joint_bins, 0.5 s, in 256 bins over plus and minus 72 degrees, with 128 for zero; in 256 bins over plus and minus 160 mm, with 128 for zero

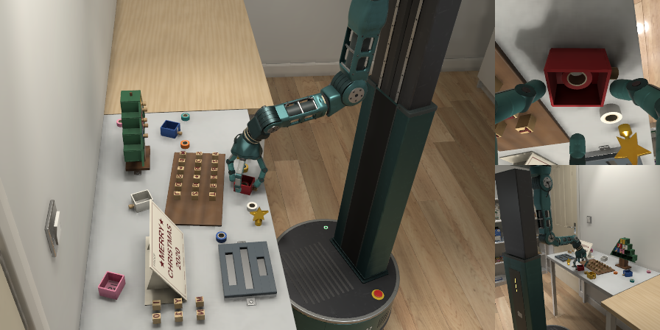R joints 3 -4 89 -26 -61 -98, 419 -24 45, 22 25 -94, -33 93 17, 74, tips 0 -45 152, 40 23 152, -39 23 153. Torso joints 823. Base. Camera 1008 1151 1228, -35 -68 -64, -90 43 4

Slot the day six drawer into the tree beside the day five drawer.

124 127 140 123 110 131 116 128 131 128 125 127 128 131 126 128 128 128 128 128
